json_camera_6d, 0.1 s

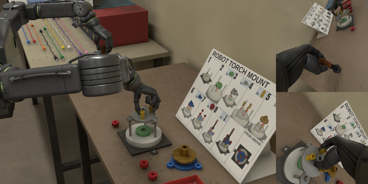R 31 61 1179, 8 93 37, 90 -22 37, 37, tips 13 11 105, 21 60 105, 5 62 105, -8 35 47, -18 35 43. L -149 -175 1493, 2 89 46, -90 -18 39, 15, tips 13 -24 104, 18 -53 106, 4 -50 105, -10 -45 102, -23 -46 92. Base. Camera 715, -2 -89 -46
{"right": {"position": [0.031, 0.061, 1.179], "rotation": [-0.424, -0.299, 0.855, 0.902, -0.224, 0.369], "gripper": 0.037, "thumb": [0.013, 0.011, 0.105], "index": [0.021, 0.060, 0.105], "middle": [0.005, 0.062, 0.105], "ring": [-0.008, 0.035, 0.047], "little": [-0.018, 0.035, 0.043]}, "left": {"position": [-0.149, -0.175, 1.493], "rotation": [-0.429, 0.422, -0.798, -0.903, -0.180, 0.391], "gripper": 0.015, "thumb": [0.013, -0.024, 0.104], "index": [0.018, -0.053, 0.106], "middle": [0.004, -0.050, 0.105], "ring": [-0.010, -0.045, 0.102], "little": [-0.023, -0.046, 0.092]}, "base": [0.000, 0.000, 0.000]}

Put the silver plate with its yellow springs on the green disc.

{"right": {"position": [0.030, 0.067, 1.183], "rotation": [-0.425, -0.300, 0.854, 0.902, -0.224, 0.370], "gripper": 0.023, "thumb": [0.014, 0.029, 0.102], "index": [0.019, 0.052, 0.103], "middle": [0.005, 0.053, 0.103], "ring": [-0.008, 0.035, 0.047], "little": [-0.018, 0.035, 0.043]}, "left": {"position": [-0.149, -0.175, 1.492], "rotation": [-0.429, 0.423, -0.798, -0.903, -0.180, 0.390], "gripper": 0.000, "thumb": [0.015, -0.038, 0.100], "index": [0.017, -0.040, 0.102], "middle": [0.003, -0.048, 0.104], "ring": [-0.010, -0.045, 0.102], "little": [-0.023, -0.046, 0.092]}, "base": [0.000, 0.000, 0.000]}
